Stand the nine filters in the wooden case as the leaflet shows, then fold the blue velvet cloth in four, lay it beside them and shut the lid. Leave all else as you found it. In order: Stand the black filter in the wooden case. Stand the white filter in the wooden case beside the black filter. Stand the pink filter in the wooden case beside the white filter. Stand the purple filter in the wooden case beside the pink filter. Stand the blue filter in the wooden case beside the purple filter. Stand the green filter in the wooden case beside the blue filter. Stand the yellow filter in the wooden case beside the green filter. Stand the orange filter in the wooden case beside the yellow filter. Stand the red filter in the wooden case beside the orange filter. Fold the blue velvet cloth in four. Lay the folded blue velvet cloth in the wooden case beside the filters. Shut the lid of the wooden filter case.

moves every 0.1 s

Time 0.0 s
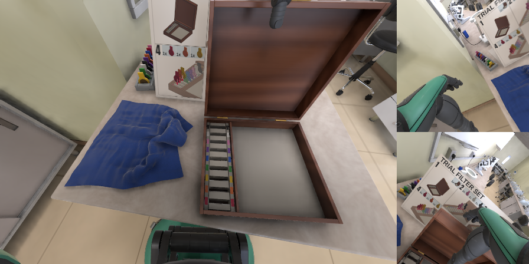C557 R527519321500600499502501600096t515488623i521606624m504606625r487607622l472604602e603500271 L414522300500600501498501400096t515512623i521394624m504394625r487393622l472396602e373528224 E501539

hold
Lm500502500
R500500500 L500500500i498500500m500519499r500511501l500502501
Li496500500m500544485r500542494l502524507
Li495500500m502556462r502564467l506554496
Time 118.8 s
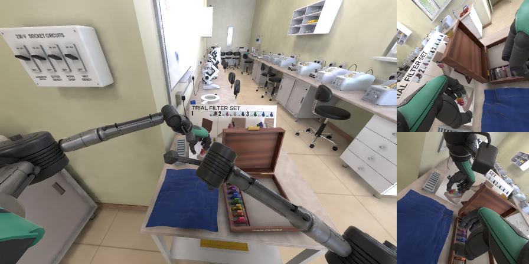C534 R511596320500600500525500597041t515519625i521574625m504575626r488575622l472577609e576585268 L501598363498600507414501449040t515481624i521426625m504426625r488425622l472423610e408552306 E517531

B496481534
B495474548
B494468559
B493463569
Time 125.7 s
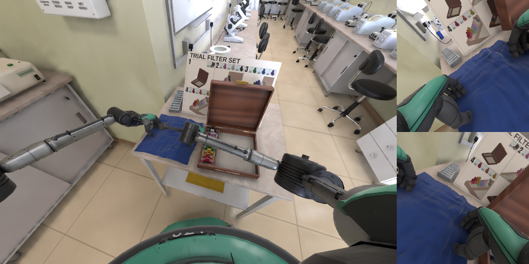C550 R492636351490599505524498597040t515519625i521574625m504575625r488575622l472577609e569588289 L446634366511599499467502406040t515481624i521426625m504426625r488425622l472423610e396564271 E493546

Lm500499501
hold
Rt500505500i500495500m500495500r500495500l500496500 Lt500496500i500505500m500504501r500506500l500504500
hold
Rt500505500i500495500m500495500r500495500l500496500 Lt500496500i500505500m500504500r500506500
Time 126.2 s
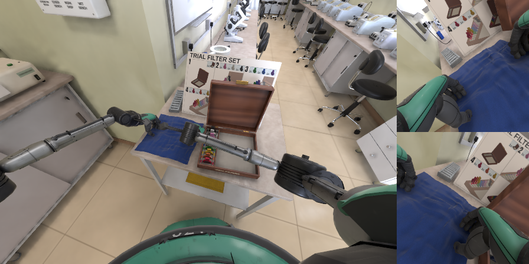C550 R492636350490599505524498597033t515522625i521570625m504570625r488571622l472574609e569588289 L446633366511599499467503406034t515478624i521430625m504429625r488430622l472427610e396564271 E493546

Rt500505500i500495500m500495500r500495500l500495500 Lt500496500i500505500m500505500r500506500l500505500
Rt500505500i500495500m500495500r500495500l500495500 L499504499i500505500r500506500
Rt500505500i500494500m500495500r500495500l500495500 Lt500496500i500505500m500504500r500506500l500505500
Rt500506500i500494500m500495500r500495500l501494500 Lt500496500i500506500m500504500r500506500l501506500
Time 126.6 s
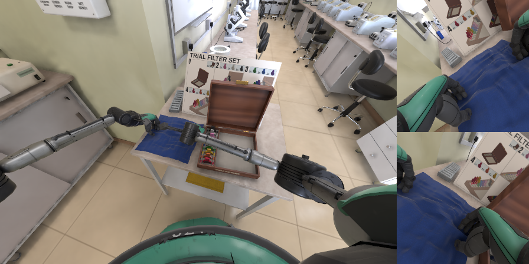C550 R492636350490599505524498597023t515527625i521564626m504565625r488565622l472568610e569588289 L446634366511599499467502406026t515475624i521436626m504434625r488437622l472432610e396564271 E493546

Rt500506500i500494500m500495500r500495500l501494500 Lt500496500i500506500m500504501r500506500l501506500
Rt500506500i500494500m500495500r500495500l500494500 Lt500496500i500506500m500504501r500506500l500506500
Rt500506500i500494500m500495501r500495500l500494500 Lt500496500i500506500m500504501r500506500l500506500
Rt499506500i500494500m500496501r500495500l500494500 Lt500496500i500506500m500504500r500506499l500506500
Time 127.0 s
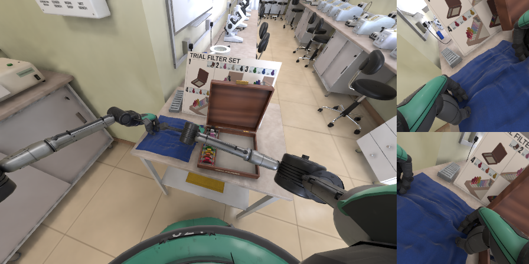C550 R492636350490599505524498597010t516533625i521557626m504558625r488559622l472560610e569588289 L446633366511599499467503406015t516471624i521443626m504439625r488444622l472439610e396564271 E493546

Rt499506499i500494499m500495500r500494500l500494500 Lt499495500i500506499m500504500r500506499l500506500
Rt499507499i500493499m500495500r500494500l500494500 Lt499495500i500506499m500504500r500506500l500506500
Rt500506499i500494499m500495500r500494500l500494500 Lt500495500i500506500m500504501l500506500
Rt500505500i500495500m500496501r500494500l500494500 Lt500495500m500504501r500504500l500506500
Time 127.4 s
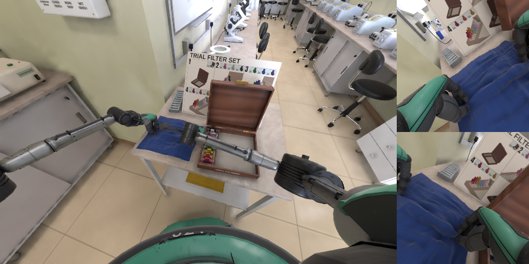C550 R492636350490599505524498597000t515537625i521553626m504552625r488552622l472553610e569588289 L446633366511599499467502406005t515467624i521449625m504444625r488451622l472447610e396564271 E493546

Rt500506500i500494499m500496501r500494500l500495499 Lt500495500i500504500m500504501l500505499
Rt500501499m500495500 Lt500494500i500504499m500504500
Rt500508497m500499499 Lt500492500m500505500
Rt501518494i498491497m500497498 Lt500497499m500505500
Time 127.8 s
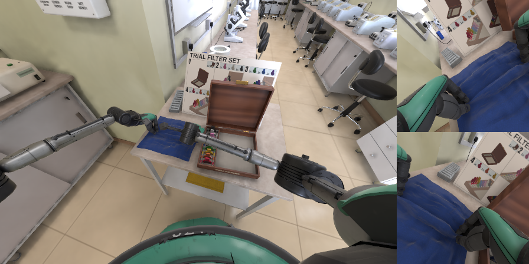C550 R492636350490599505524498597000t515536625i522550626m504549625r488547622l472549609e569588289 L446633366511599499467502406001t516465626i522450626m504448626r488453622l472451609e396564271 E493546

Rt502526491i498488495m500496497 Li500502500m500505500
Rt502528489i498487494m501494497 Lt500490497i499504498m500501499
Rm501494497 Lt500481494i499508497m500502498
Lt501473491i498511495m500503497
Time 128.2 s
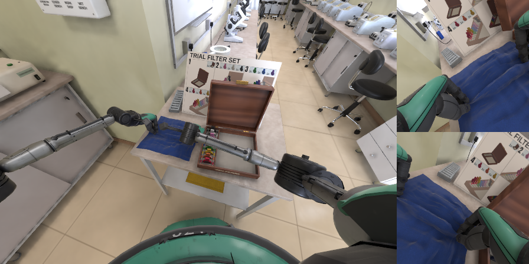C550 R492636350490599505524498597000t516538625i520552626m504550625r488547622l472549609e569588289 L446633366511599499467502406000t516465625i521451625m504450625r488453621l472451609e396564271 E493546

Rt502526490 Lt502471489i498512494m500505497
R501502501 L499503500i498513494
R501499501 L499501500t503474490
R501495500 L499496500
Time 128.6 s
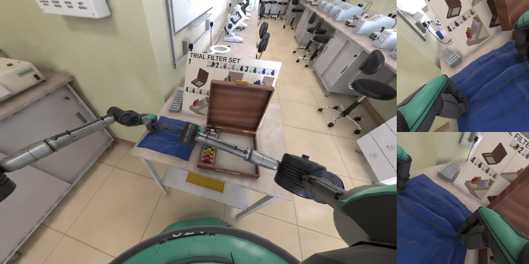C550 R492635350490599504524498597000t516540625i520553626m504550625r488547622l472549609e569588288 L446633366511599498467502406000t514462625i517448626m504450625r488453621l472451609e396564271 E493546

R501489500 L499490500
R500483500 L499483500
R500479500 L500479500
R500480500 L500480500
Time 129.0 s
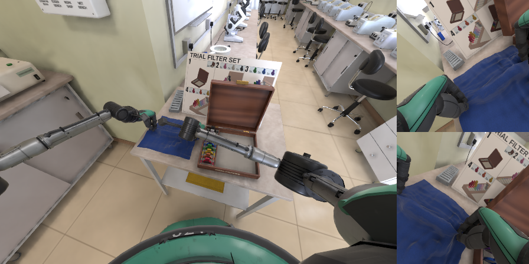C550 R493629350490599505524498597000t516540625i520553626m504550625r488547622l472549609e570587289 L446627366511599498467502406000t514461625i516448626m504450625r488453621l472451609e395562270 E493546

R500484500 L500484500
R500490500 L500490500
R500495500 L500494500
hold
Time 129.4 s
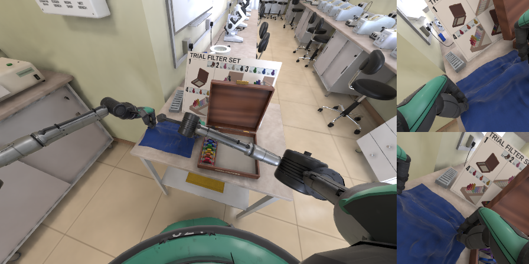C550 R493625350490599505524498597000t516540625i520553626m504550625r488547622l472549609e570587290 L446623365511599498467502406000t514461625i517448626m504450625r488453621l472451609e394561270 E493546

hold
hold
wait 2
R500492500 L500492500
R499482499 L499483499
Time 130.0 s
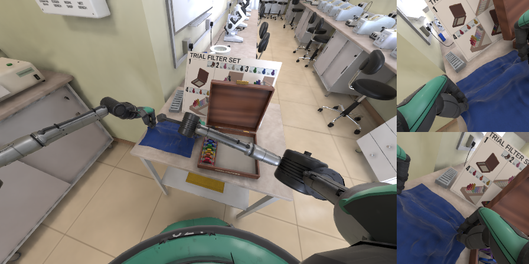C550 R493624350491599504524498597000t516540625i520553626m504550625r488547622l472549609e570586290 L446622365511599498467502406000t514461625i517448626m504450625r488453621l472451609e394560270 E493546

R498470496 L497470495
R496464489e498492509 L495465487e485483490
R492463475e496494507 L491463474
R487469461 L488469461
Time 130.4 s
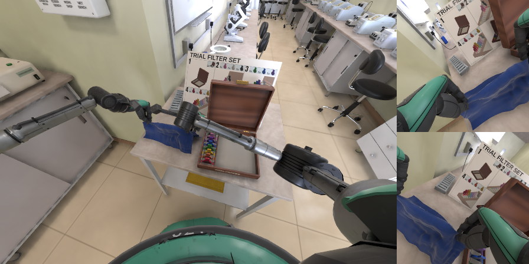C550 R491611346490599505525498597000t516540625i520553626m504550625r488547622l472549609e569584293 L444610360511599499467502406000t514461625i517448626m504450625r488453621l472451609e388554265 E493546

R484476451 L485476452
R484482450 L484482449
R488488459 L487487458
R491492470e490502500 L491491470
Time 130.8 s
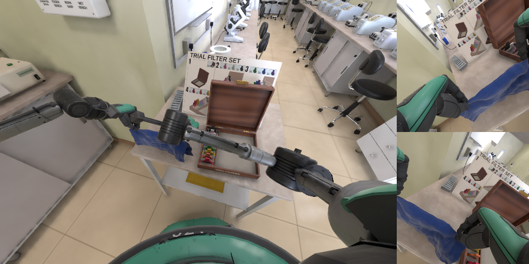C550 R485603328490599505525497597000t516540625i520553626m504550625r488547622l472549609e564586292 L438602342510599499467503406000t514461625i517448626m504450625r488453621l472451609e379548249 E493546

R490493476499499500500e499477521 L494494478
R492493479e504456536 L494494479
R497499485e506456533 L495499483
R500513495e507476516 L498512493
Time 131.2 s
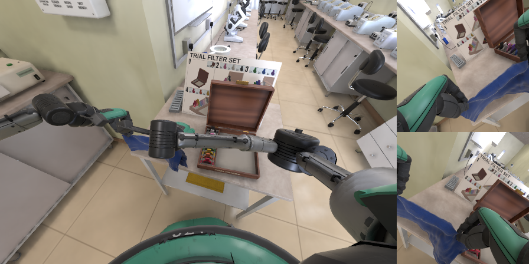C550 R483602319490599505524497597000t516540625i520553626m504550625r488547622l472549609e564574301 L436600334510599499467502406000t514461625i517448626m504450625r488453621l472451609e376544241 E493546

R503521509e510493504 L503521507
R507521523e514498499 L507522523
R511519533e516498498 L510520532
R512516537e515496499 L512517536
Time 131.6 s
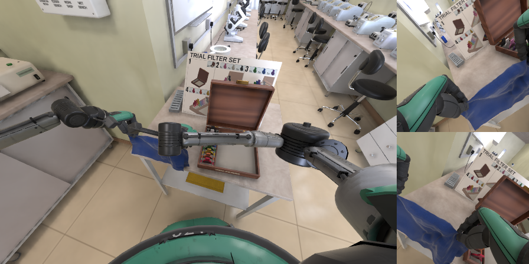C550 R485610326490599504524498597000t516540625i520553626m504550625r488547622l472549609e569572302 L438608341511599498467502406000t514461625i517448626m504450625r488453621l472451609e378549248 E493546

R511515536 L512516535
R510516534 L510517534
R509518531 L509518532
R509521528 L508521528
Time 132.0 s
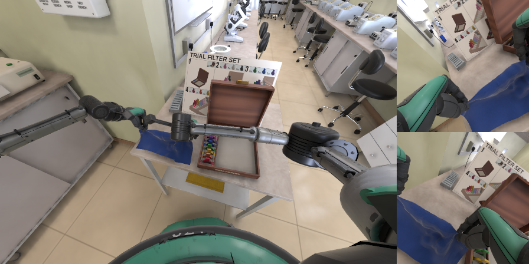C550 R489616340490599504524499597000t516540625i520553626m504550625r488547622l472549609e573571302 L442615354511599498467501406000t514461625i517448626m504450625r488453621l472451609e385555261 E493546

R509523525 L508523525
R508524524 L508525523e518510520
R507525523 L507525523
R507525522 L507524523501500501500
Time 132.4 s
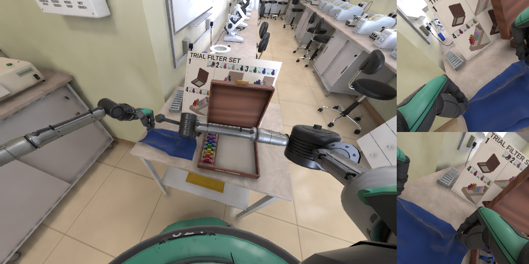C550 R492626350491599504524499597000t516540625i520553626m504550625r488547622l472549609e573573301 L445624364511599498467501406000t514461625i517448626m504450625r488453621l472451609e393560269 E493546

R506523520 L506523520
R505518517 L505518516
R503511511 L503512511
R502505505
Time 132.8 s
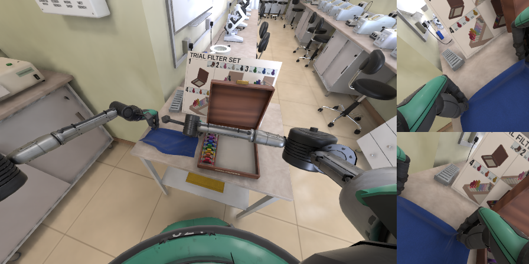C550 R494634357490599504524499597000t516540625i520553626m504550625r488547622l472549609e572574300 L447632371510599498466501406000t514461625i517448626m504450625r488453621l472451609e400564275 E493546

L500501501
hold
L500500500
Li503516494m501505498
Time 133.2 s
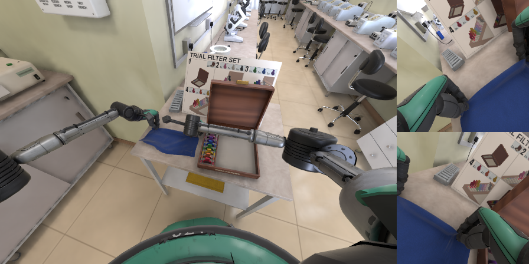C550 R494634357490599504524498597000t516540625i520553626m504550625r488547622l472549609e572574300 L447632372510599498467502406000t514461625i517448626m504450625r488453621l472451609e401564275 E493546

R500499500t501514494i500492497m500502499r499507501l498507502 Lt503486494i503509497m500497500r499493501l498494502
Rt499492499i501511500m500513500r499521502l497521503 L500499500t501508499i503490501m500487501r499483502l497482503
R500497500t499474500i501525500m500525502r500528501l499530501 L500497500t499525500i500476500m500475501r498468500l500470501
R500496500t499470500i500525499m500529501r500528500 L500495500t500529500i500474500m500473501r500473500
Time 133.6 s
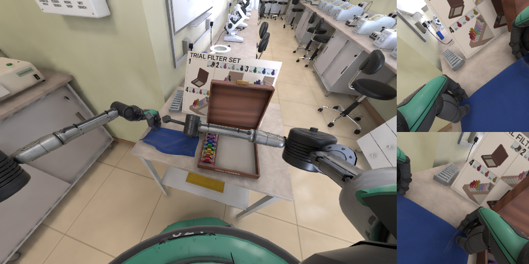C550 R494634357490599504524498597025t515527625i521568627m504567626r487569624l469572611e572574300 L447632372510599498467502406025t515473625i521434627m504433626r486431623l470429611e401564275 E493546

R500490500i500520499m500520500r501516498 L500490500t500522500i500482499m500481500r501483499
R499483500t500491499m500510499r501508498l502508498 L500486499i500490498m500490499r501493499l502492498
R496479501500497500500l502505499 L501481496500502500500t500502500i501495499r501497499l501495499
R494480503500493500500 L503480491500505500500
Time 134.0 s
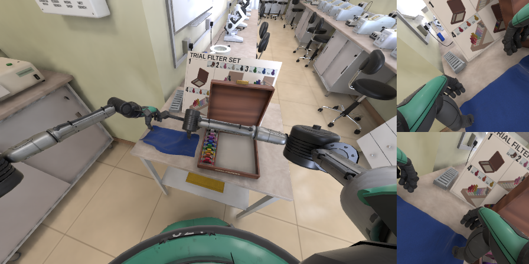C550 R493627358490599504522498598055t515512624i521582625m504581625r488581622l472584609e573573301 L447626371510599498465502406055t515488624i521419625m504418625r487419622l472417609e399562274 E493546

R492485505500487500500r500501500 L504483487501510500500i500499500
R493490505500483500500 L505489485501515500500
R493494505500480501500 L506494483501518501500
R493496505500480501500 L507496481501518501500
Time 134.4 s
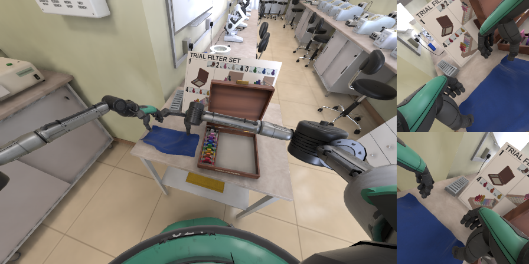C550 R490624360489599501498499600055t515512624i521582625m504581625r488582622l472584609e575570302 L449622364508600498447503415055t515488625i521419625m504418625r488418621l472416609e395560272 E493546

R492496506500480501500e506491503 L507497479501518500500
R491496506500480501500e504490504 L507497479500518500500
R490496506500480501500 L507497480500518500500
R489498505500480500500 L508497481501518501500
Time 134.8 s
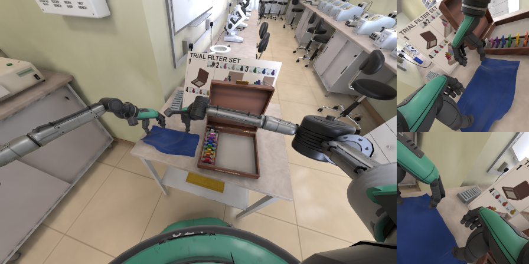C550 R487623362489599498471499596055t515512624i521582625m504581625r488582622l472584609e577567303 L452621356507600497428503431055t515488625i521419625m504418625r488418621l472416609e393560269 E493546

R489498504500480500500 L509498482501518501500e498498498
R488499503500480501500 L510499483501518501500e499498500
R488499503500480501500 L510499485500518500500
R488500502500480501500 L511500486501518500500
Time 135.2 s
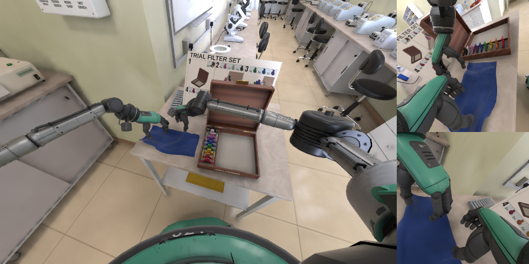C550 R482622363489599494445499584055t515512624i521582625m504581625r488582622l472584609e575564305 L456620350505600497413503451055t515488625i521419625m504418625r488418621l472416609e393560269 E493546

R489500501500480501500 L510499490501518500500
R490500500500480501500 L509500492501518501500
R490500500500480500500 L508500494501518501500
R490500499500480500500 L509501494501518501500
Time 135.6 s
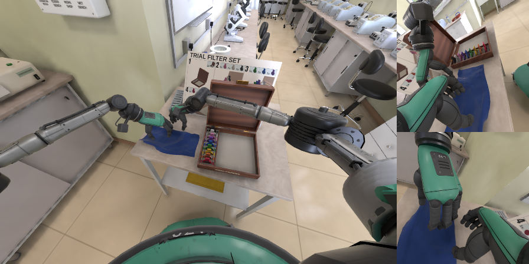C550 R478623363491599491424499565055t515512624i521582625m504581625r488582622l472584609e571563306 L460621347503600498403503475055t515488625i521419625m504418625r488418621l472416609e395562271 E493546

R490501499500480500500 L508501495501518501500
R490501499500480501500 L509501495501518501500
R490502498500480501500e481499503 L509501496501518501500
R489502497500480501500 L510501496501518501500
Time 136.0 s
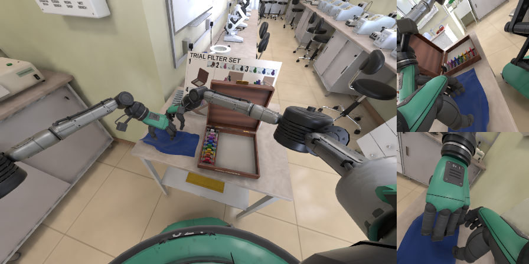C550 R474624362493599488409499542055t515512624i521582625m504581625r488582622l472584609e565563307 L463621345501600499400501500055t515488625i521419625m504418625r488418621l472416609e400563275 E493546

R489501497501481500500 L509501497500516501500
R490501497500483500500 L508502497500514500500
R493501498500487500500 L506501498500510500500
R495501499500492501500 L504501499501507500500
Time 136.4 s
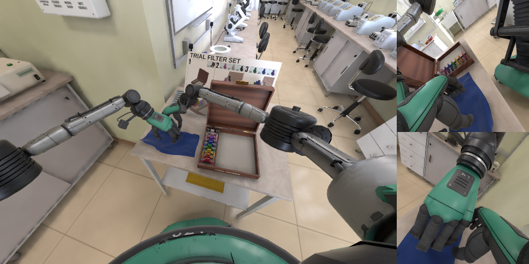C550 R470624362495599487403498522055t515512624i521582625m504581625r488582622l472584609e556563308 L466622344501600500402501517055t515488625i521419625m504418625r488418621l472416609e404563279 E493546

R498501499500496500500
L501500499
hold
hold
hold
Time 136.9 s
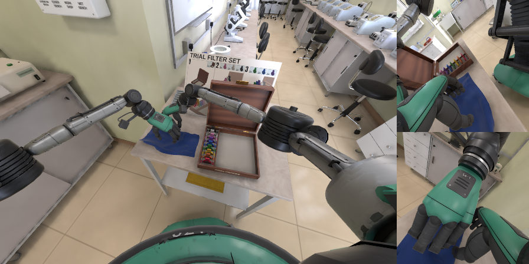C550 R470624361495599486402498520055t515512624i521582625m504581625r488582622l472584609e554563308 L466622344501600500402501519055t515488625i521419625m504418625r488418621l472416609e405563279 E493546

R501507499501503500500 L499507499500504500500
R502515498501506500500 L498515499500507501500
R503520498500507500500 L498520498499508501500
R503518499500507500500 L498518499499507500500e509503505
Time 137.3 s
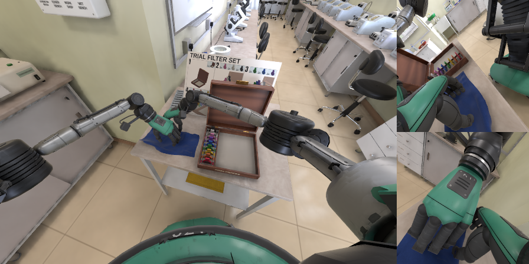C550 R470630361495599487404498527055t515512624i521582625m504581625r488582622l472584609e556566307 L466628343500600499404500527055t515488625i521419625m504418625r488418621l472416609e408565280 E493546

R502516499 L498516499500504500500
R501514498 L499512500
R500511499 L500511499
R500509500 L500510499
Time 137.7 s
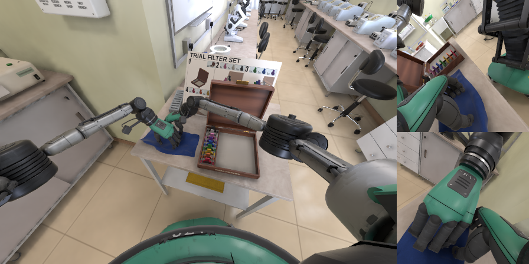C550 R471635361494599488404498530055t515512624i521582625m504581625r488582622l472584609e556568306 L465633343500600500405500530055t515488625i521419625m504418625r488418621l472416609e410566281 E493546

R500506500
hold
L500503500
Lm500500501
hold
Rt500506500i500495500m500495500r500495500l500495500 Lt499495500i500505501m500504501r500505500l500505500
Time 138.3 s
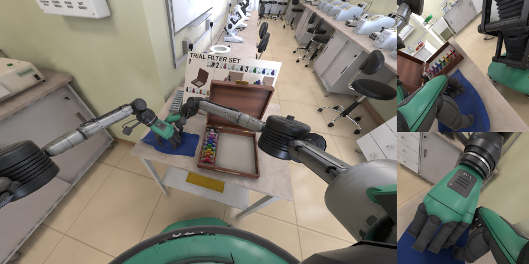C550 R471636361494599488404498530055t515512624i521582625m504581625r488582622l472584609e555569306 L465634344500600500405500530055t516488625i521419625m504419625r488418621l472416609e410567281 E493546

Li500505500m500505500
Ri500495500r500495500 Li500505500r500505500
Rt500504500i500495500m500496500r500495500l500495500 Lt500495500i500506500m500505500r500505500l500504500
Rt500504500i500495500m500496500r500495500l500495500 Lm500505500r500505500l500505500
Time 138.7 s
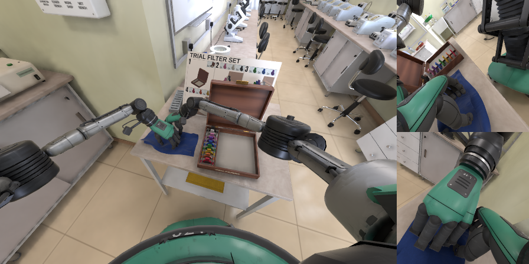C550 R471636361494599488404498530043t515517624i521575625m504576625r488575622l472577609e555569306 L465634344500600500405500530045t515484625i521425625m504424625r488425621l472422609e410567281 E493546

Ri500495500m500496500r500495500l500495500 Li500505500r500505500
Rt499504500i500495500m500496500r500495500l500495500 Lt500495500i500506500m500505500r500505500l500505500
Rt499504500i500495500m500496500r500495500l500495500 Lt500495500i500506500m500505500r500505500l500505500
Ri500495500m500496500r500495500l500495500 Lt500495500i500505500r500505500l500505500
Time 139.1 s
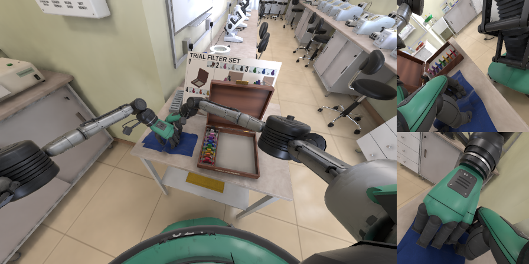C550 R471636361494599488404498530034t515521624i521569625m504571625r488569622l472571609e555569306 L465634344500600500405500530035t514480625i521431626m504430625r488431621l472429609e410567281 E493546

Rt500504500i500495500m500496501r500495500l500495500 Lt501494500i500506500m500505500r500505500l500505500
Rt500504500i500495500m500496501r500495500l500495500 Lt501494500i500506500m500505500r500505500l500505500
Rt500504500i500495500m500496500r500495500l500495500 Lt501494500i500506500m500505500r500505500l500505500
Rt500504500i500495500m499495500r500495500l500494500 Lt500494500i500506500m500505500r500505500l501506500
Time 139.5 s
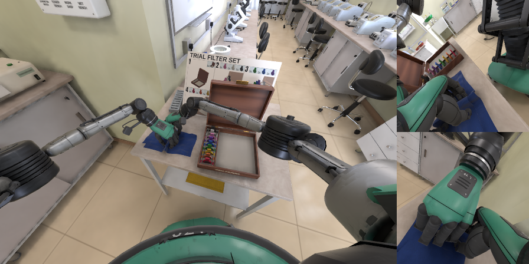C550 R471636361494599488404498529025t515525624i521563626m505566625r488563622l472565609e555569306 L465634344500600500405500530024t515475625i521437626m504436625r488437621l472435609e410567281 E493546

Rt500505500i500494500m499495500r500495500l501494500 Lt500494500i500506500m500505500r500505500l501506500
Ri500494500r500495500l501494500 Lt500493500i500506500m500505500r500505500l500506500
Rt500505500i500494500m500496501r500495500l500494500 Lt500494500i500506500m500505500r500505500l500505500
Rt499505500i500494500m500496501r500495500l500495500 Lt500493500i500506500m500505500r500505500l500505500
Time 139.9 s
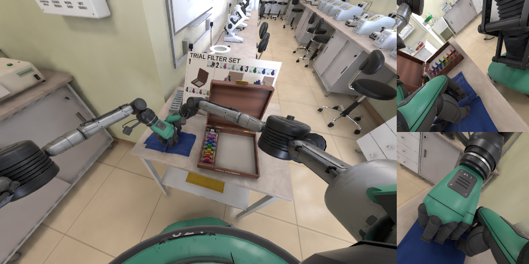C550 R471636361494599488404498529014t516530624i521556626m504560625r488557622l472558609e555569306 L465634344500600500405500530011t515469625i521444626m504442625r488443622l472442609e410567281 E493546

Rt499505500i500494500m500496501r500495500l500495500 Lt500493500i500506500m500505500r500505500l500506500
Rt500505500i500493499m500495500r500495500l500494500 Lt500492499i500506499m500505500r500505500l500506500
Rt500505500i500493498m500495500r500495500l500494500 Lt501492499i500507498m500505500r500505500l500506500
Rt500506500m500495500r500495500l500495500 Lt501496499m500505500r500506500l500505500
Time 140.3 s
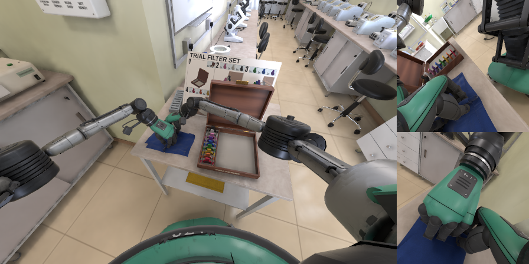C550 R471636361494599488404498530004t515534625i522551626m504554625r488551622l472551610e555569306 L466633344500600500405500530003t514466626i521449626m504447626r487448622l472448610e410567281 E493546

Rt500507499m500495500r500495500 Lt501496499i500501500m500505500r500506499
Rt500502499i499499500m500495500 Lm500506500
Rm500495500 Lt501489497i500503499m500501499
Rt500505499m500499500 Lt502480494i499508497m500503498
